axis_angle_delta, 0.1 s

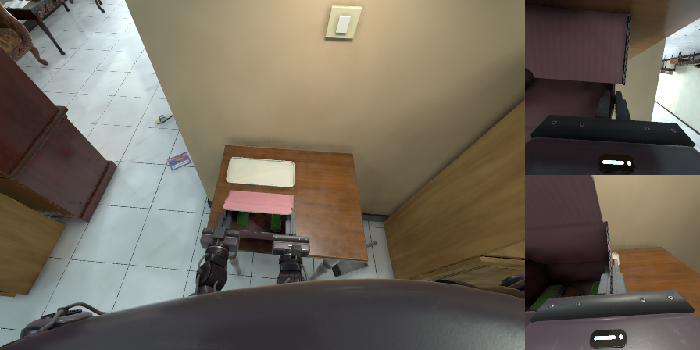R 415 -138 880, 98 -19 -11, -19 -98 1, 2. L 452 70 888, 96 -22 -20, 22 97 1, 9. Base. Camera 122 -8 1623, 54 -7 -84, -12 -99 0

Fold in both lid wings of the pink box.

right position: 0.0 0.0 0.0; rotation: 0.63 0.37 0.68 0.3; gripper: 0.0
left position: 0.0 0.0 0.0; rotation: -0.11 -0.99 -0.09 0.5; gripper: 1.5
base: 0.0 0.0 0.0
